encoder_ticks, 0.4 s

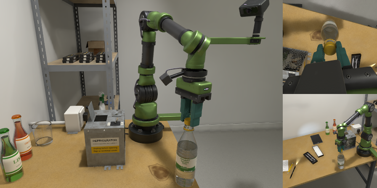R joints -15 1 2 109 -24 83 -121, 320 100 228, 0 0 -100, 91 42 0, 30. Camera 815 -86 467, -95 7 -30, 8 100 0
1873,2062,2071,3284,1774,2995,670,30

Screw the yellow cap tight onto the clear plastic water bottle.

1873,2066,2072,3297,1782,2972,679,0
